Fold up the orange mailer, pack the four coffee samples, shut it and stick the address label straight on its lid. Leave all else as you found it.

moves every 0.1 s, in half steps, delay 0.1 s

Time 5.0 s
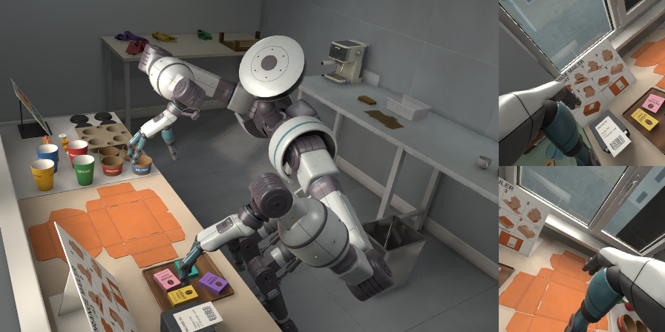C529 R438686590500600500406500465119t521486652i530630654m506630655e417638705 L497692463500600500594500535119t521513652i530370654m506370654e606710491

hold
R500502500 L500502500
Re500498500 Le501498502
Re500494500 Le504496505
Re501488502 Le505492506
R500502500e501486502 L500502500e504492509
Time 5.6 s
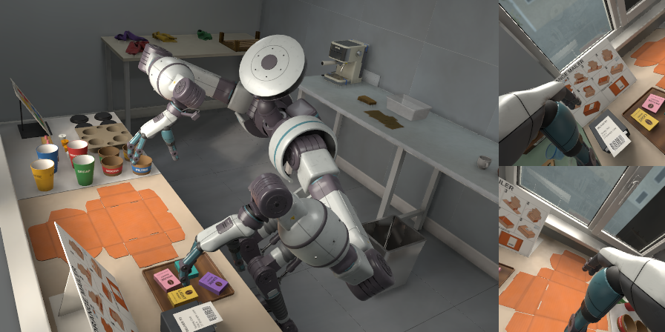C529 R438687590500600500406500465119t521486652i530630654m506630655e417637705 L497692463500600500594500535119t521513652i530370654m506370654e606709491

Re501484502 Le505492511
Re501480502 Le507490513
Re501480502 Le507488513
Re501480502 Le507488513
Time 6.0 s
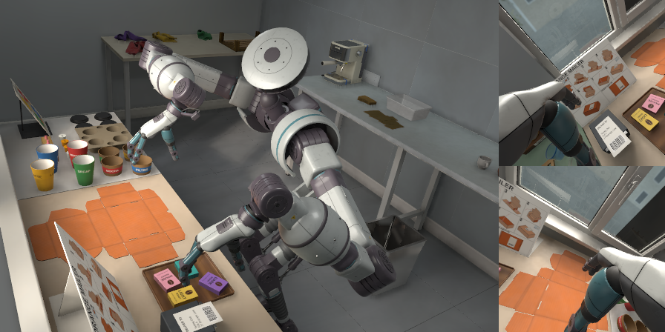C529 R438687590500600500406500465119t521486652i530630654m506630655e417634705 L497692463500600500594500535119t521513652i530370654m506370654e608707494

Re501482502 Le507488513
Re501480502 Le507488513
Re501480502 Le505488514
Re501480502 Le505486514
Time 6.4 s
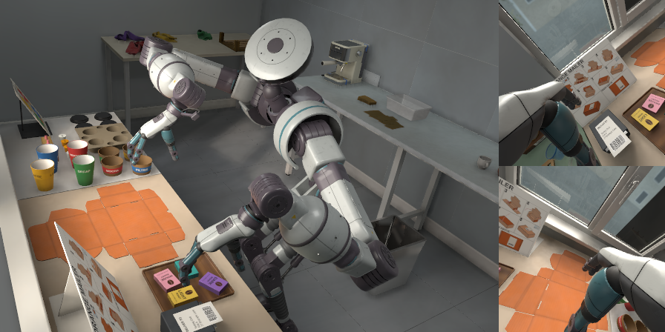C529 R438687590500600500406500465119t521486652i530630654m506630655e417629706 L497692463500600500594500535119t521513652i530370654m506370654e609705496

R501500502e503478500 Le505484514
Re503480500 L500500500e504488512
R500498500e502484499 Le504490509
Re500494500 L500498500
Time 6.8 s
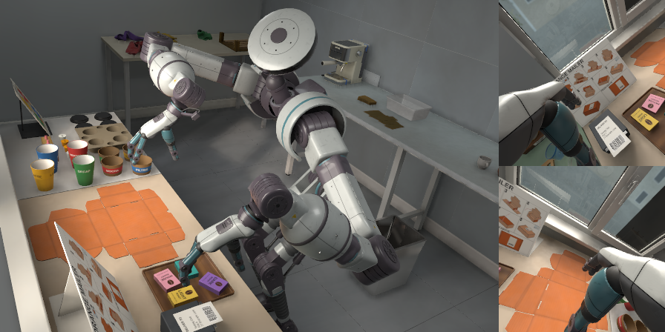C529 R438687590500600500406500466119t521486652i530630654m506630655e418625706 L497692463500600500594500535119t521513652i530370654m506370654e610702499

hold
L500500500
hold
hold
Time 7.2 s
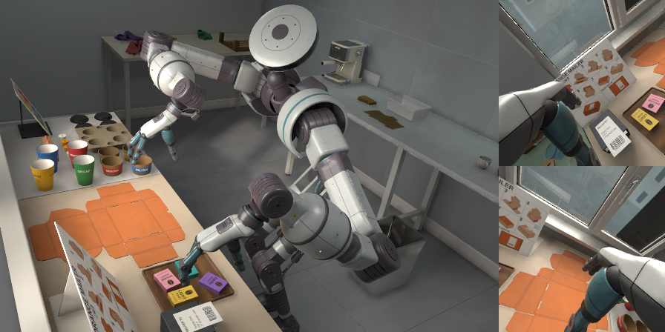C529 R438687590500600500406500465119t521486652i530630654m506630655e418624706 L497692463500600500594500535119t521513652i530370654m506370654e611701500

hold
hold
B495497503
B485492509
B473484517
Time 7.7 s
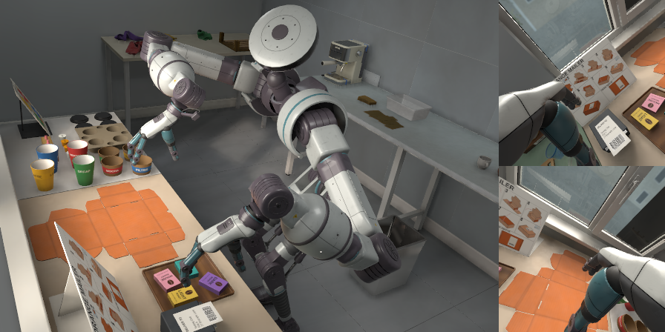C529 R438687590500600500406500465119t521486652i530630654m506630655e418624706 L499693463501600500594499535119t521513652i530370654m506370654e611701500

B461478524
B452472529
B447469532
B446468533
